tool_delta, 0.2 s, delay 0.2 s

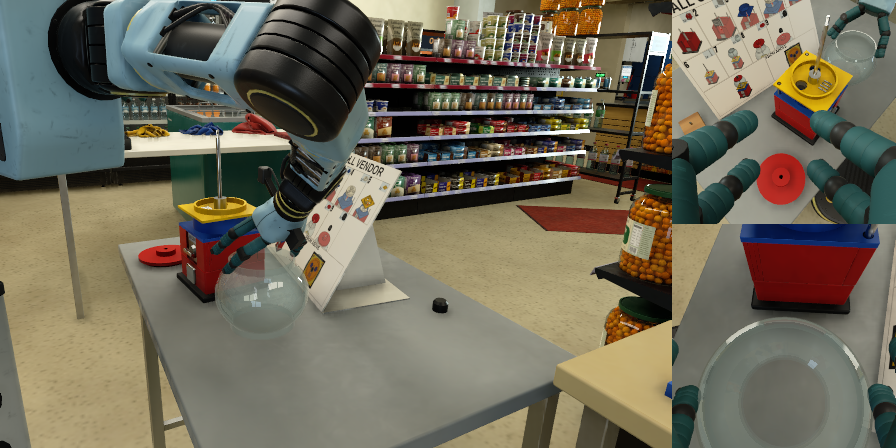R -123 296 790, -44 73 51, 76 0 65, 112, tips 19 -73 127, 19 73 127, -19 66 130, -19 -66 130. L -422 48 1081, 73 65 -21, -28 0 -96, 32, tips 19 24 131, 19 -24 131, -19 -24 131, -19 24 131. Base. Camera 432, 1 30 96, 100 -3 0

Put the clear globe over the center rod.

R508500492t500499501i500501500m500479505r500520505 L500500500500500500500t500500500i500499500m500500500r500500500
